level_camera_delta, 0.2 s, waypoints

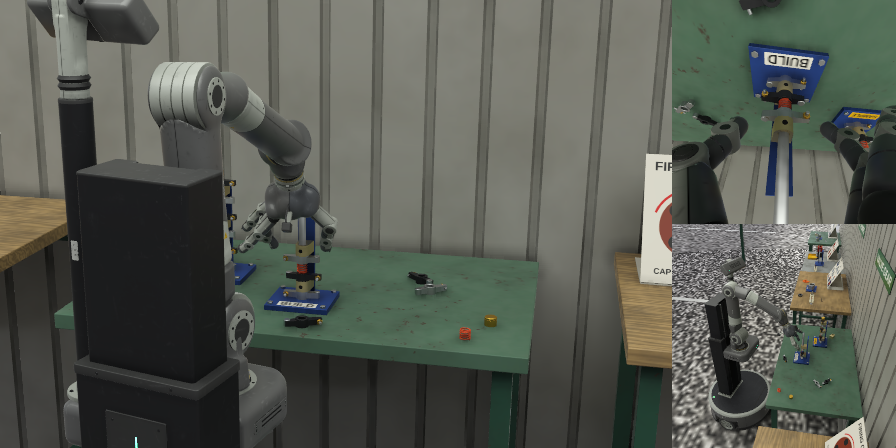R -75 604 2004, 8 86 50, -99 0 16, 90, tips 0 -57 176, 30 116 164, 0 56 179, -30 119 161. Base. Camera 757, 0 27 96, 100 -1 0

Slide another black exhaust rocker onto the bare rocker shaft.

R502526459474482502507t500496500i500504496m500503500r500504496 B500500500
